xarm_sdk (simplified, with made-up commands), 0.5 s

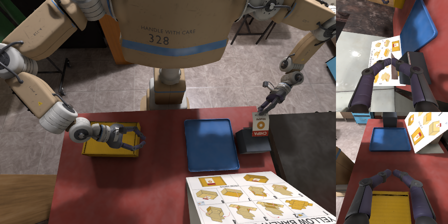R 397 -142 145, 5 78 -62, 100 -6 0, 2, tips 0 -10 146, 0 9 147. L 296 398 147, 65 -74 -17, -25 0 -97, 0, tips 0 4 144, 0 -6 145. Base. Camera 536 -74 800, -37 6 -93, 5 100 5
right.set_servo_cartesian([397.3, -142.2, 144.9, 179.9, -51.9, 86.5])
right.set_gripper_position(16)
right.move_thumb(0.0, -9.5, 146.2)
right.move_index(0.0, 9.5, 147.2)
left.set_servo_cartesian([295.7, 397.7, 147.4, -99.8, -11.0, -136.8])
left.set_gripper_position(0)
left.move_thumb(0.0, 4.0, 144.4)
left.move_index(0.0, -6.5, 145.2)
base.move(0.0, 0.0, 0.0)

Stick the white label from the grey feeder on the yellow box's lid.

right.set_servo_cartesian([397.4, -142.7, 144.8, 179.9, -51.7, 86.5])
right.set_gripper_position(14)
right.move_thumb(0.0, -9.5, 146.3)
right.move_index(0.0, 9.9, 147.0)
left.set_servo_cartesian([295.8, 397.8, 147.0, -99.8, -11.0, -136.8])
left.set_gripper_position(2)
left.move_thumb(0.0, -16.9, 130.7)
left.move_index(0.0, 25.4, 123.8)
base.move(-8.8, -52.3, -0.7)
